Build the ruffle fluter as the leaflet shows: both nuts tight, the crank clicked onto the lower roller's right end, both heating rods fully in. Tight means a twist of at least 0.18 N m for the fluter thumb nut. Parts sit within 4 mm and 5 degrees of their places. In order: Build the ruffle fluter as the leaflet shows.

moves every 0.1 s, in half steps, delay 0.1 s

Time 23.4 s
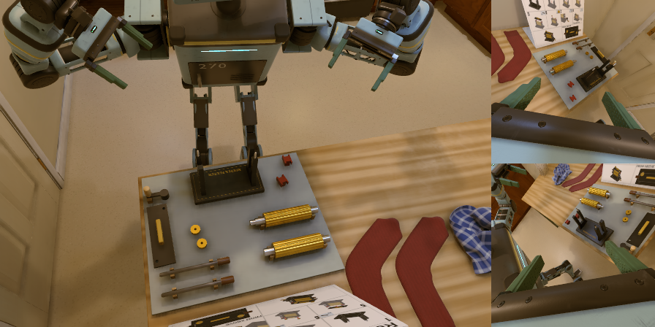C554 R442630412577563487461529412110e360657442 L572635414452563439416487553110e634662476

hold
R500496500 L500496500
R501484502e503488497 L501484502e502482506
R501468502e507476495 L499468503e501466508
R499456503498500501500e507464495 L499454503498500501500e500454506
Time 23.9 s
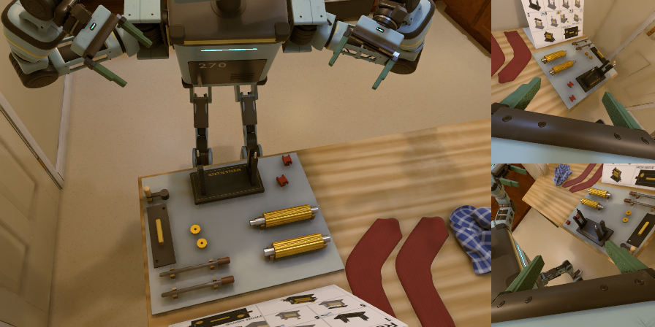C554 R442627412577563487461528412110e360656441 L572632414452563439416487553110e634660477

R499450503e508460493 L500450500e497456497
R500454500e507462495 L500454500e497458499
R500454500499500498500e504460500 L500456500e497456503
R500456500e503458503 L501456502499500498500e498454507
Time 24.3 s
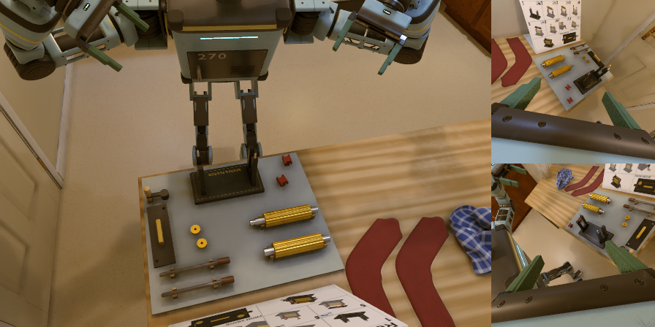C554 R442617413577563486461528412110e362647440 L572622414452563439416487553110e634650477

R501456502e500454506 L501454502e499452509
R501458502e500456506 L500458500e499456509
R500458500e502458506 L500456500e498456507
R500458500e502456506 L500456500e497456510
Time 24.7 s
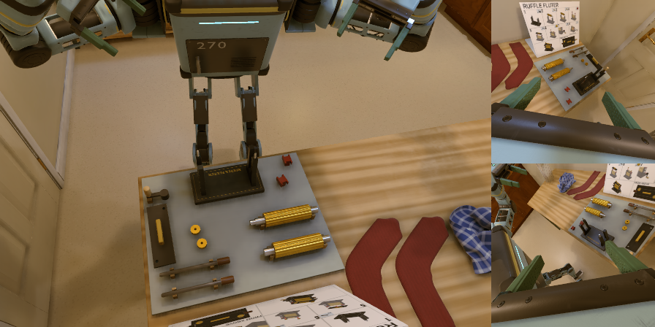C554 R442607413577562486461528412110e362638441 L572612414452563439416488553110e633640478

R500458500e502456510 L500460500e498456511
R500462500e501456513 L500462500e498456516
R501470497e498460518 L499470498e500458522
R500484496e498472516 L500486496e500468522
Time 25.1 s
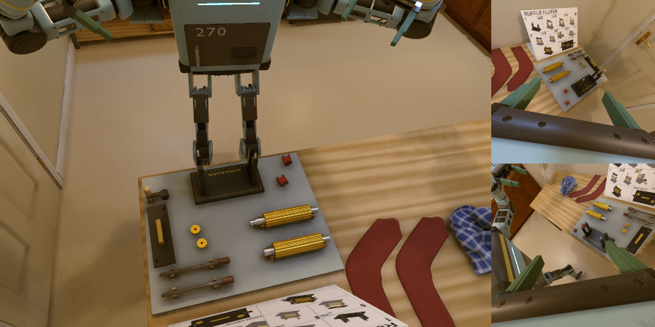C554 R442598413577562486462528412110e363628443 L572603414452563439416488553110e633630480

R500500494503500501500e501490508 L500502496503500501500e500488511
hold
hold
hold
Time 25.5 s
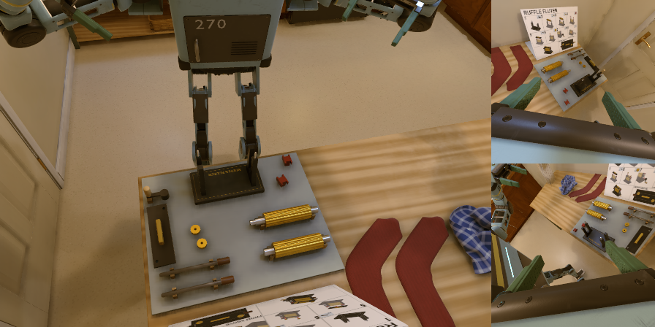C554 R442598412577563487461529412110e363625445 L572603413452564440416486553110e633626483

hold
hold
B501497501
B503493502
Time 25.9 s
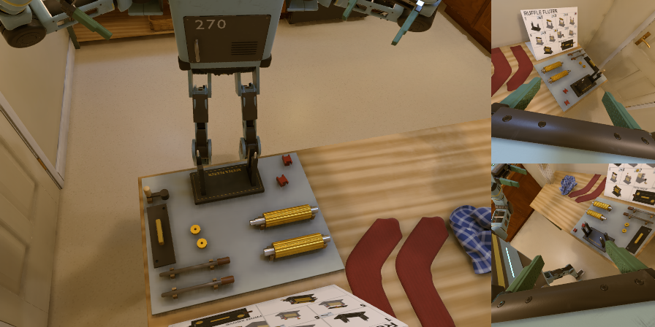C554 R442598412577563487461529412110e363625445 L572603414452563440416486553110e633626483

B505488504
L497498497 B506483505
B508478506
B509475507
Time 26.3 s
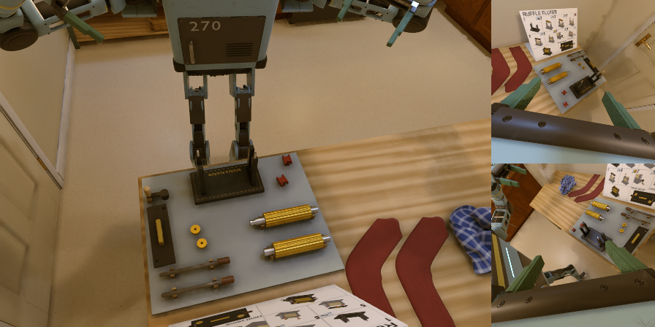C554 R438598408577563488462529412110e359625441 L568603412452563439416486552110e629626482

B510472508
B512469509
B513467510
B514465511
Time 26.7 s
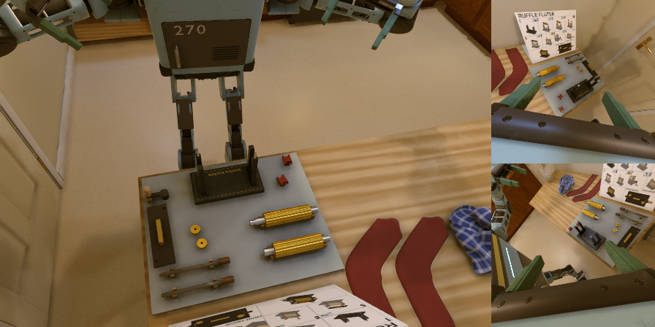C554 R428597401577563490465528411110e349625432 L558603408454563438414486550110e618626480

B514463511
R500500500 B514463510
B513463510
B513464511
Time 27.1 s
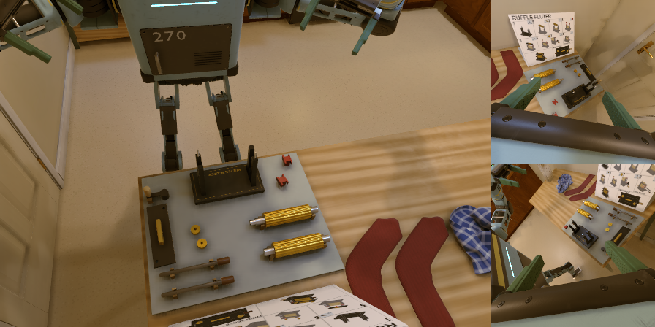C554 R417598391577563492468529410110e337625420 L546603402456563436413487547110e604626476

B513466511
B513468510
B511471508
B510474507
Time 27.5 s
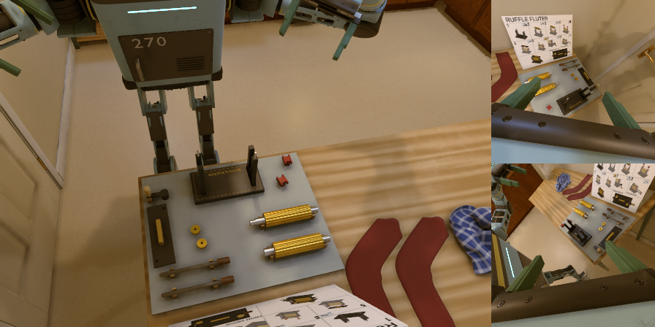C554 R406598381578563495470529409110e326625407 L536603396458563435411487544110e591626472

B508477507
B507481506
B505486504
B504490502
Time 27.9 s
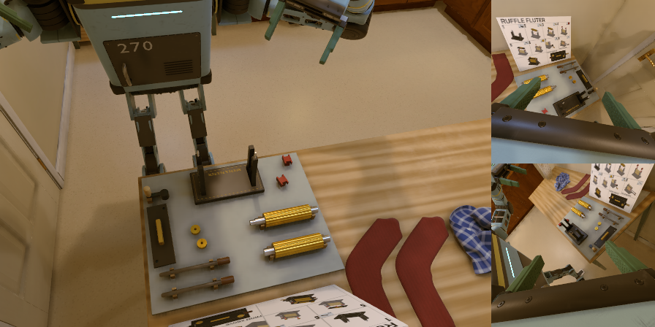C554 R400598375578563496472529408110e318625399 L529602392459563434410487542110e582626469

hold
hold
hold
hold
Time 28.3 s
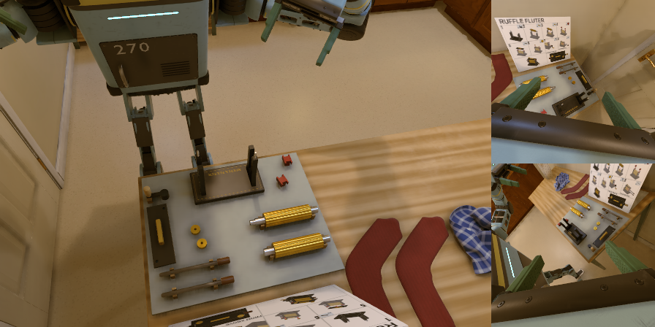C554 R399598374578563496472529408110e316625397 L528603392460563434410487542110e579626468

hold
hold
hold
hold
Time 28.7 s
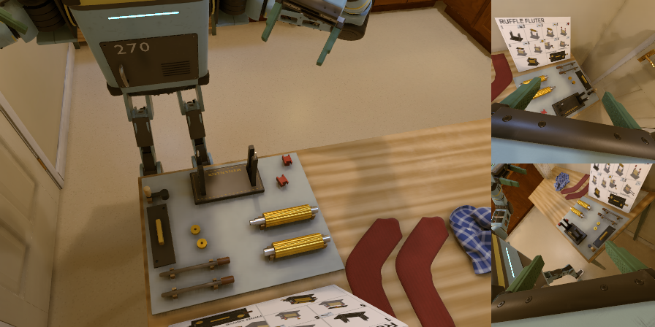C554 R399598374578563496472529408110e316625397 L528602392460563434410487542110e580626468

R508520499499502503460 L502524493502506495460
R516542496498502507460 L505550485502512489460
R523564493498504511460 L508574477504516481460
R529578491497506514460 L509588473505518479460
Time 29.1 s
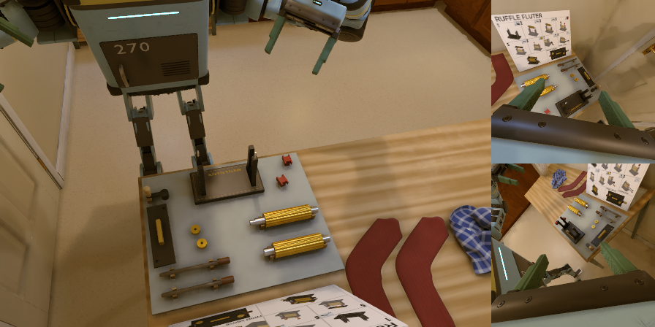C554 R401604373575566495470527408086e316626398 L528610390460566437412491547089e579628469

R533588491497506514465 L510598470506522476472
R535590491498506516500 L510602470505522474500
R535592491496506517500 L509604469505522474500
R535594491496506517500 L511604468505524474500
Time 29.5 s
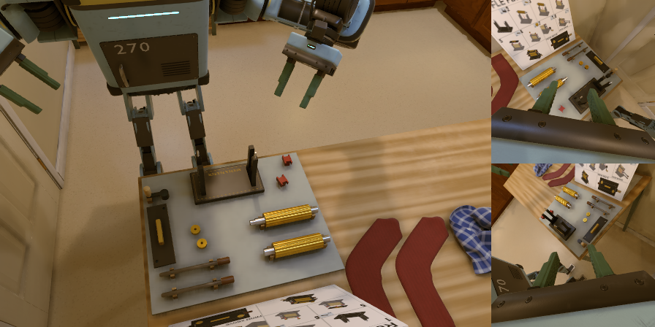C554 R409623371566574490463521410045e317631397 L530632383463576446421505561054e578634469

R533592491496506517500 L512602470505524474500
R533592491496506517500 L512604470505522474500
R534592489497508514500 L511604468505522474500
R535594491497508514500 L511602468505522474500
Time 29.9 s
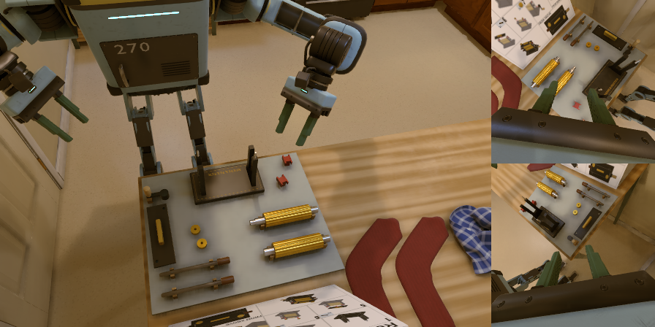C554 R416644369556581485457514411044e321638395 L533654376469584456435516575054e576641465

R535592491496506517500 L514600469505522474500
R535590491496506517500 L514602469505522474500
R532586490496506517500 L514602469505522474500
R529580491497506514500 L512602470505522474500
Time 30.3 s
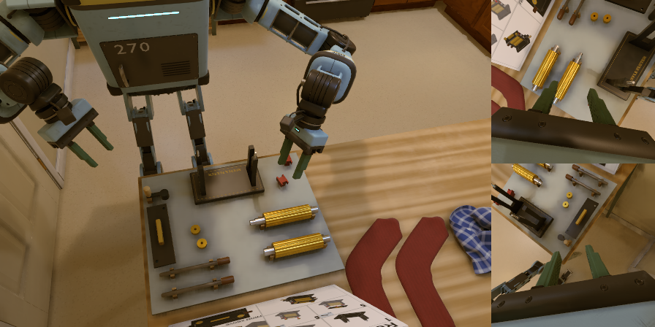C554 R424664367545587481451506413044e329646392 L535677369479591464453523585054e572648460

R524564495497506510500 L512598470504522477500
R517546495497504508500 L513590472504520477500
R507522497498502505500 L510572477504516481500
R502508499 L508554482503512486500
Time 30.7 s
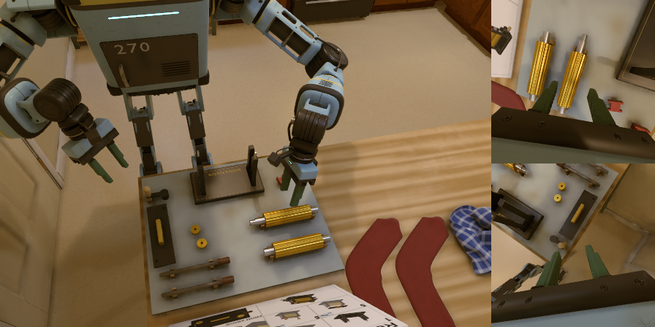C554 R428677365537590478448500415044e336652390 L538698363490595470472527592054e567654453

L505528490501506491500
L501508497
hold
hold
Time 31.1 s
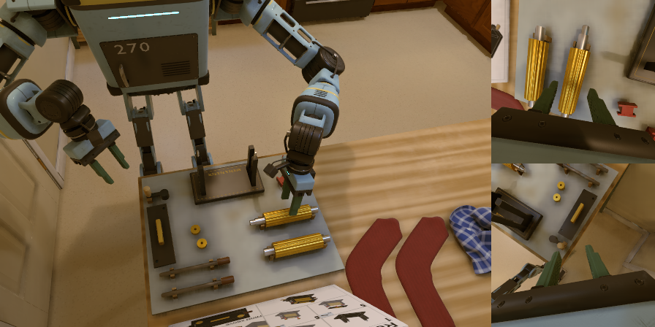C554 R428677365537590478448500415044e337653390 L539703361494595471478527594054e565656451

L500514496
L501530491
R500500500 L500538489
L500536489
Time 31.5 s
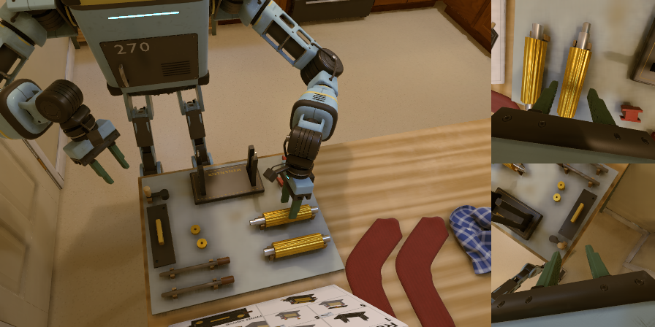C554 R428677365537590478448500415044e337653390 L539707360494595471477527594054e564657450

L498534490
L497528493
L498518494
hold
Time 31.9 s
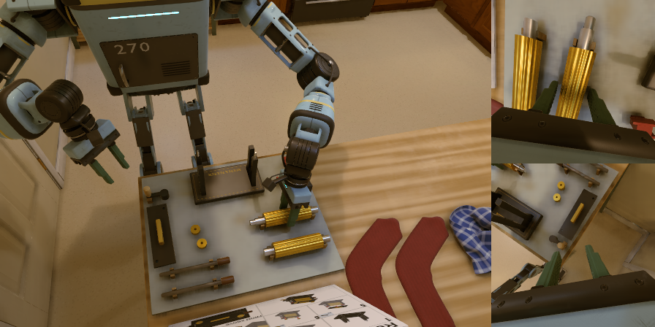C554 R428677365537590478448500415044e337653390 L539714358494595471477527594054e561660449

hold
L500500500500500500460
L500502500500500500460
L500502500500500500460
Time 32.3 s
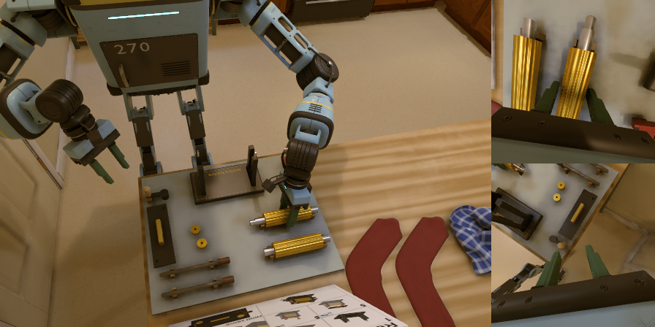C554 R428677365537590478448500415044e337653390 L538715358494595471477527594042e561660449

L500502500500500500462
hold
hold
L501486502
L501470502
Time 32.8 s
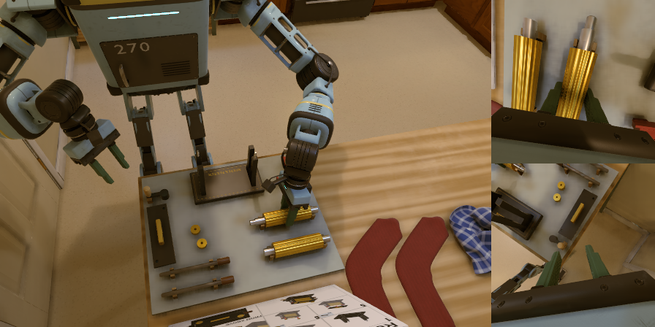C554 R428677365537590478448500415044e337653390 L539714358494595470477528593038e561660449

L498450501
L497438499
L498426501
L497416503
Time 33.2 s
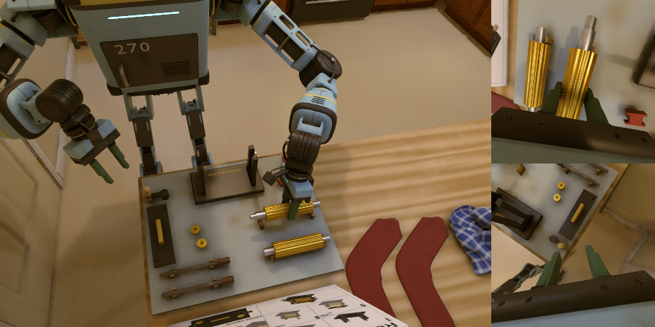C554 R428677365537590477448500415044e337653390 L538705358494595471478527594038e562657448

L481412516
L460420529
L441434540
L429448549
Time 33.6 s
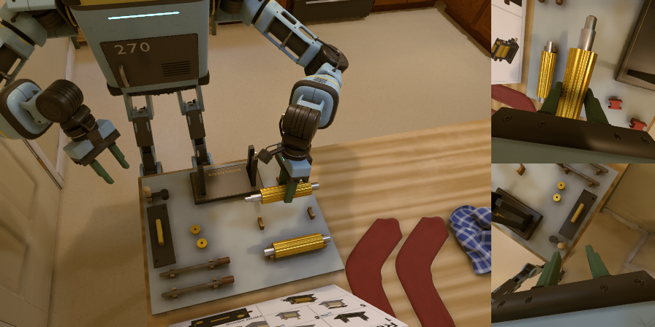C554 R429677365537590478448500415044e337653390 L533687362494595470477527593038e565652448

L422456554
L422456554
L420456553
L422456552
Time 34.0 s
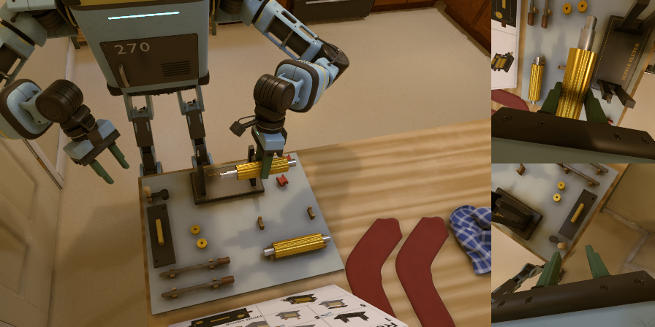C554 R429677365537590478448500415044e337653390 L516678374494595470477528593038e566651447

L422458552e486490469
L423462551e493470466
L434488545e497470475
L452518532e493494488
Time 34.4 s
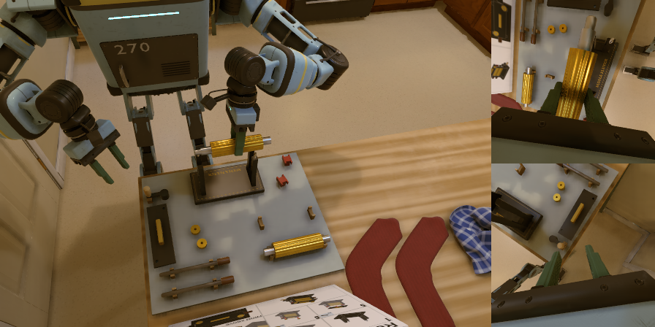C554 R428677365537590478448500415044e337653390 L500670385494595470477528593038e563648441

L472532517e496512500
L490528508
L499514503
hold
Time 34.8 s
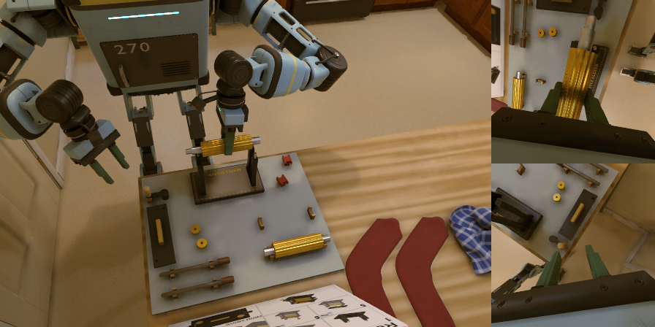C554 R429677365537590478448500415044e337653390 L495677388494595471477527594038e562648441

hold
hold
L500508496
L502518493
L500522494
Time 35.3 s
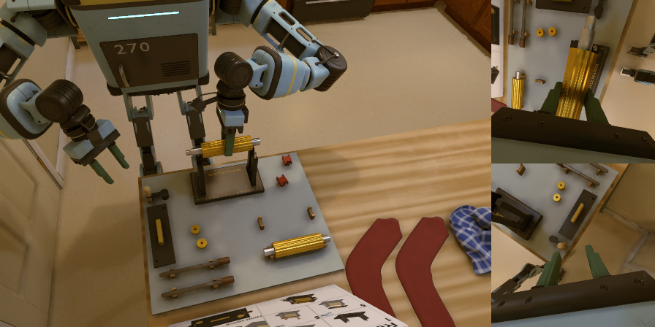C554 R428677365537590478448500415044e337653390 L496678388494595471477527593038e562649441

L500520494
L499518498501500502500
L500516500
L500516500
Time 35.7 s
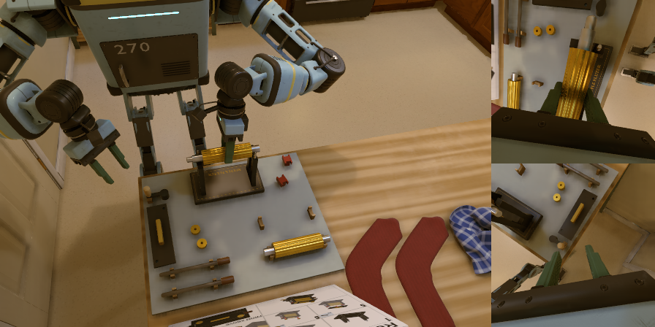C554 R428677365537590478448500415044e337653390 L496683387493595471477527594038e562651442

L501522502
L500536500
L500548500
L501556502
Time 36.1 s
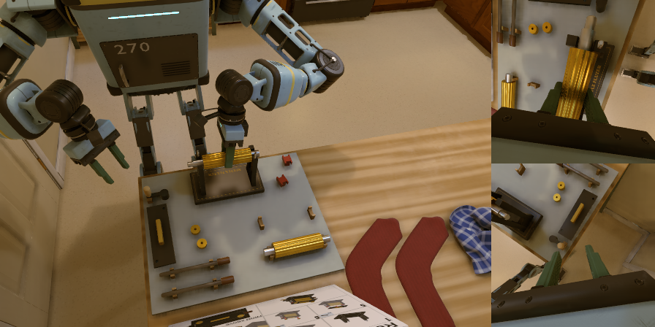C554 R428677365537590478448500415044e337653390 L496689387493595471477527594038e562654444

L501556502
L501548502
L500536500
L500522500
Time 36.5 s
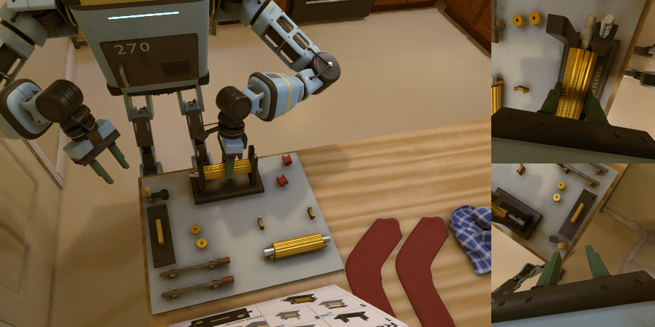C554 R428677365537590478448500415044e337653390 L496702387493595471477527594038e561659448

L500512500
hold
hold
hold
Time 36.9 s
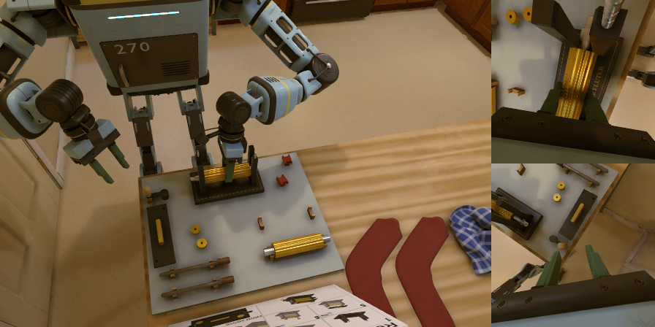C554 R428677366537590478448500415044e337653390 L496705387493595471477527594038e561660449

L500496500
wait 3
L500500500500500500510
hold
hold
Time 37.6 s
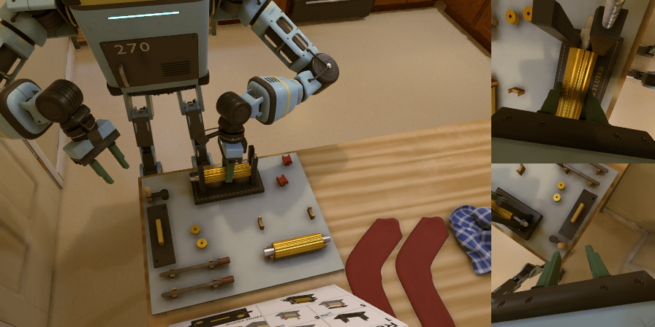C554 R428677365537590478448500415044e337653390 L496705387493595471477527594041e561660449

hold
L501496502
L500484506
L502470510
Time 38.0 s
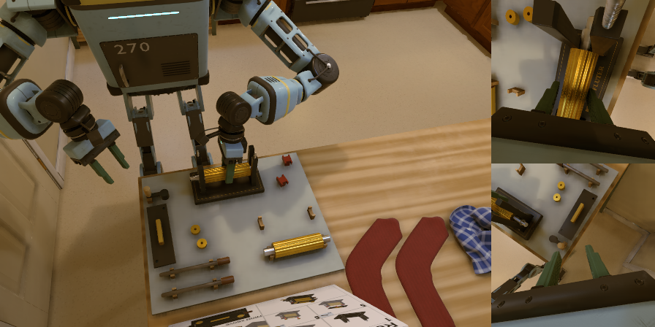C554 R428677365537590478448500415044e337653390 L496705387493595471477527594048e561660449

L505458513
L510452503500500500505
L517452476499502503500
L525456449
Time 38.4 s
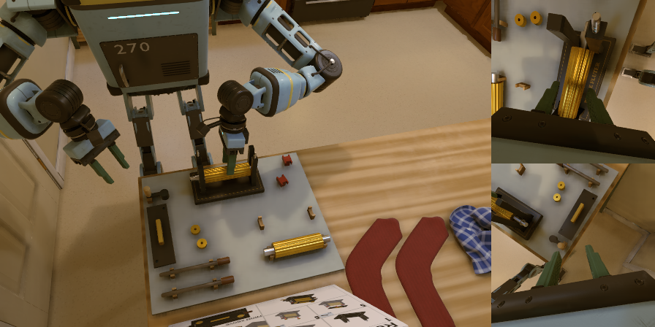C554 R428677365537590478448500415044e337653390 L497697389493595471477527594052e563657448

L533458431499500503500
L536456422500500504500
L538456416500502504500
L543460417499502503500
